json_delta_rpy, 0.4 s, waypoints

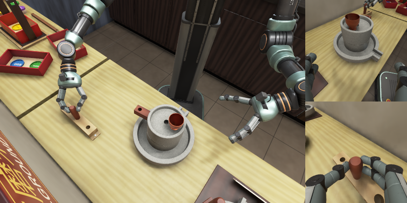R 538 -485 876, 79 28 -55, 34 -94 1, 19, tips 0 -19 145, 12 16 146, -12 18 146. L 518 98 965, 13 -80 -59, -99 -16 -1, 126, tips 0 83 141, 12 -82 142, -12 -82 142. Base. Camera 878 -121 1491, -58 -7 -81, -17 98 4

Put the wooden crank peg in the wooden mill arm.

{"right": {"position": {"x": 0.1, "y": -0.2, "z": 8.6}, "grip": 0.04, "thumb": {"thumb_x": 0.0, "thumb_y": 21.5, "thumb_z": -9.7}, "index": {"index_x": 0.0, "index_y": -17.8, "index_z": -7.0}, "middle": {"middle_x": 0.0, "middle_y": -17.2, "middle_z": -6.7}}, "left": {"position": {"x": 0.0, "y": -0.1, "z": -0.1}, "thumb": {"thumb_x": 0.0, "thumb_y": 0.8, "thumb_z": -0.3}, "index": {"index_x": 0.0, "index_y": -0.1, "index_z": -0.1}, "middle": {"middle_x": 0.0, "middle_y": -0.4, "middle_z": -0.2}}}
